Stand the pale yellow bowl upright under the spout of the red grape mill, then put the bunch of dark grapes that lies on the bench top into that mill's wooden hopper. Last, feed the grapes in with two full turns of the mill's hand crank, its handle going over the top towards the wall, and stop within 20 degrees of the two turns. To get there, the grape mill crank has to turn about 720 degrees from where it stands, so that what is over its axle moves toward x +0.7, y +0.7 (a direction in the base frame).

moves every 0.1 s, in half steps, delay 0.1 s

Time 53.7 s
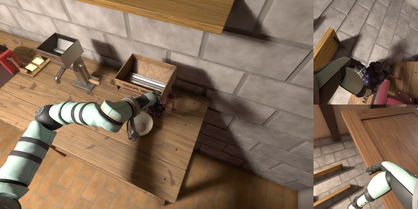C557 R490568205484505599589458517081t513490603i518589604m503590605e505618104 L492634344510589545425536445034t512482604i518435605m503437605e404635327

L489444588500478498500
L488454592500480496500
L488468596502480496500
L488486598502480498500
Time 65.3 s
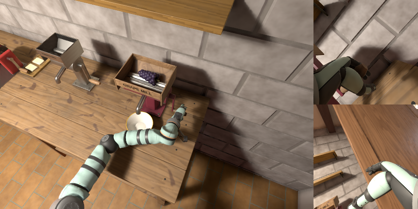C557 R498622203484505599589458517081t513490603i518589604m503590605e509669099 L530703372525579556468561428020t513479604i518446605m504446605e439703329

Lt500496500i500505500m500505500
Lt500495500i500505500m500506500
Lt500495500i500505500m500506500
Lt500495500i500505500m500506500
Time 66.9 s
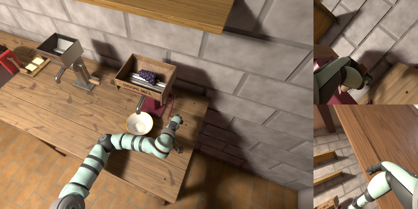C557 R498622204484505599589458517081t513490603i518589604m503590605e509669099 L523697357528573562470568433000t512459601i518458605m504463603e435705330

L481432452535502484500
L481424458536500484500t505473482e500484504
L484418465535500484500e500476504
L489416473533500484500e502474504
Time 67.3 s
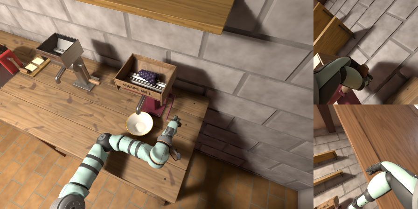C557 R499622204484505599589458517081t513490603i518589604m503590605e509669099 L520684351534553577478585451000t513460601i518459605m504464602e433704331

L492416481531500485500i497524486e502470504
L495418490529500487500
L498416496527498489500
L498420502525498489500t506471481
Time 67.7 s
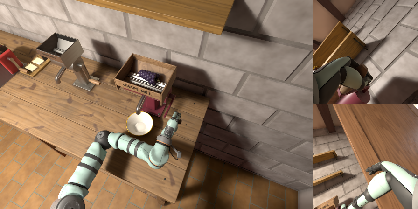C557 R499622204484505599589458517081t513490603i518589604m503590605e509669099 L520668349538531587487595471000t512460601i518460605m504464602e433698332

L501424506521498490500
L498446500513498493500
hold
hold
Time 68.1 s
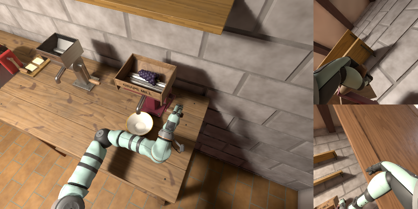C557 R499622204484505599589458517081t513490603i518589604m503590605e509669099 L521658352538517591493598484000t512460601i518460605m504464602e434694332

hold
L498470504504500498500t503484492i498512494m500504498e506482499
L506448517508498495500t500499500i500501500m500501500e508472499
L509440527508498495500t500501500i500499500m500499500
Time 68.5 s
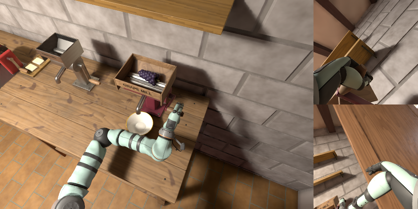C557 R498622203484505599589458517081t513490603i518589604m503590605e509669099 L522655354538514592494599488000t513461601i518459605m504464602e434692332

L514442535508498497500t499500499i499500499m500497500
L517448542508498497500t499500499i500499499m500496500
L519456550508498495500t499500500i500495501m500495501
L520464556504496498500t499509502i501490501m500490502
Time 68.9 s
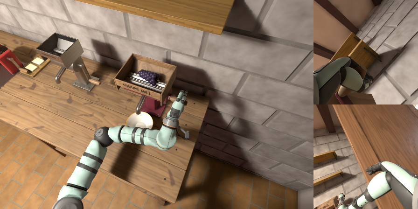C557 R498622203484505599589458517081t513490603i518589604m503590605e509669099 L525644362537505593498600496000t513465601i518459605m504464601e436687331

L523472560t500519503i500484501m500480504
L523480564t500528502i500481500m500479503
L525490568496498500500t501531499i499479499m499480502e534480482
L526498570t501528497i499482499m499480501
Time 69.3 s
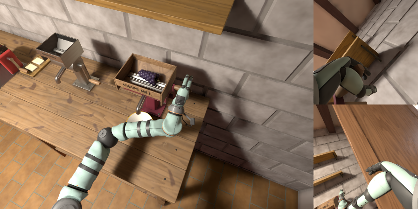C557 R499622202484505599589458517081t513490603i518589604m503590605e509669099 L531639374535503594499600498034t513489604i518441606m504443605e442684329

L525504566494498503500t501519496
L521512562492498503500
L518518554t499501499
L509516525502500498500t501496501
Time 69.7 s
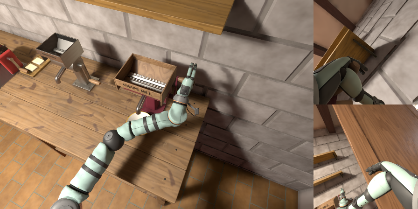C557 R498622202484504599589458517081t513490603i518589604m503590605e509669099 L536641385534505594498600496074t514513600i517427605m503427605e449681325

L497514494512500495500t499492502
L489514475521500492500t502491502
L486514463525500489500t501489503
L486512461525500489500t500490502
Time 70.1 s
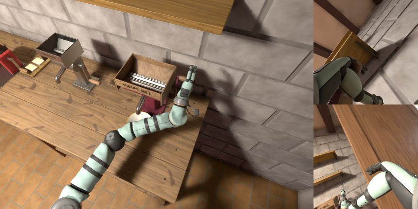C557 R499622203484505599589458517081t513490603i518589604m503590605e509670099 L535643383534493594503600506066t514505603i517427605m503427605e450684325

L488512467521500490500t499492501
L500520498510500495500t498495500
L515530529496502502500t499498500
L521538542483506508500
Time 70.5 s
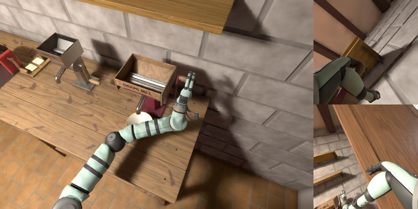C557 R498622202484505599589458517081t513490603i518589604m503590605e509669099 L535646380534481592508598517058t513495604i518423605m503427605e449688326

L524550552471508515500i500505501
L524564556466508518500i500509502
L520572552465506516500i500511502e504500498
L512576541467504516500i499513502e500504500
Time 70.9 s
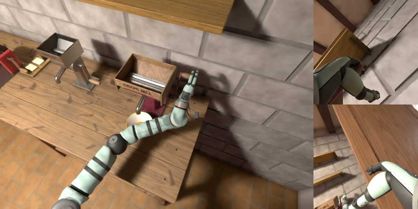C557 R499622202484504599589458517081t513490603i518589604m503590605e509670099 L540656389540504592498600496060t513495604i519418604m503426605e452688324

L505576526467502516500i498515502e496512502
L498578514467502516500i498515501e490516505
L492584505467502516500i498515501e487520507
L485586492467500514500i498515501e479524510
